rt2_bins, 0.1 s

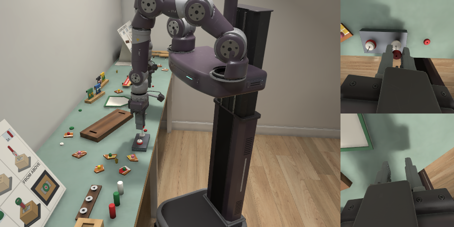R 162 -404 88, 0 0 -100, -91 -42 0, 32. L 325 -26 76, 0 0 -100, -62 -78 0, 20. Base. Camera 656 983 678, -37 -81 -46, -91 42 1

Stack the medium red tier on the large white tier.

0 128 128 128 128 128 128 169 128 128 127 128 128 130 255 128 128 128
